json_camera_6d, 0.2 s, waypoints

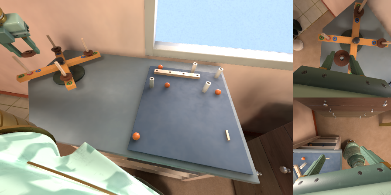R 456 117 132, 0 61 79, 5 79 -61, 110. L -451 -175 438, -14 38 91, 89 -34 28, 46. Base. Head 30 52. Camera 433, 0 -62 -79
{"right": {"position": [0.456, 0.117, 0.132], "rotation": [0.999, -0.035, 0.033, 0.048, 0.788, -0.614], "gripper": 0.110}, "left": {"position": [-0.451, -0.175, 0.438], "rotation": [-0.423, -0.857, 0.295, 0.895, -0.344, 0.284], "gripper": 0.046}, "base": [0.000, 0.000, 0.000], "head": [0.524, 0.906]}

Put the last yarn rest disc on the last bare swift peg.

{"right": {"position": [0.456, 0.117, 0.132], "rotation": [0.999, -0.035, 0.033, 0.048, 0.788, -0.614], "gripper": 0.110}, "left": {"position": [-0.498, -0.178, 0.442], "rotation": [-0.542, -0.813, 0.214, 0.819, -0.453, 0.352], "gripper": 0.036}, "base": [0.000, 0.000, 0.000], "head": [0.524, 0.907]}
